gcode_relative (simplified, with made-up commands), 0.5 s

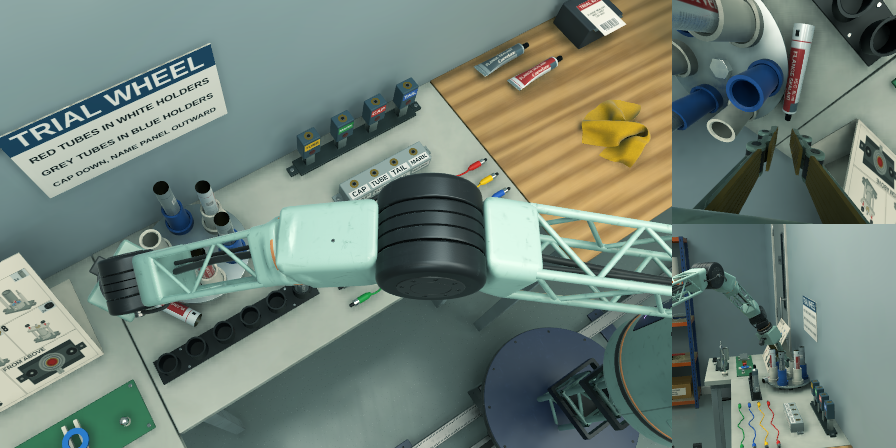R 776 903 965, 44 15 -88, -53 84 -12, 26. Base. Camera 263 751 2099, 31 -24 -92, -53 -85 4

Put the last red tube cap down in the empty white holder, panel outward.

G91 G1 X0.8 Y-0.1 Z-26.2
